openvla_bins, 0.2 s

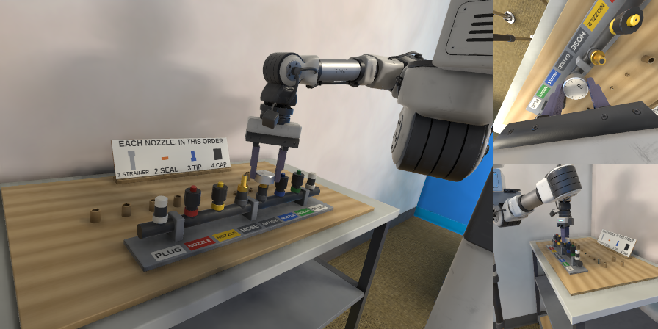R 41 22 643, -14 95 28, -99 -13 -6, 44. Base. Camera 312, 14 -95 -28

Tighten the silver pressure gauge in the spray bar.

128 128 128 128 128 128 124 128 128 128
